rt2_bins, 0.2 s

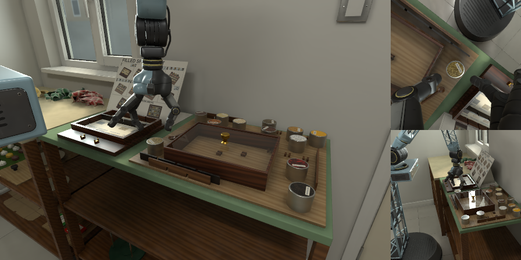R 512 81 111, -3 3 -100, -70 72 4, 65, tips 0 -45 176, 30 124 157, 0 44 178, -30 124 157. Base. Camera 94 -457 381, 69 60 -40, 66 -76 0

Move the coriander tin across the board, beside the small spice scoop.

0 127 126 121 128 127 135 144 128 128 128 128 128 128 128 128 128 128 128 128 128 128 128
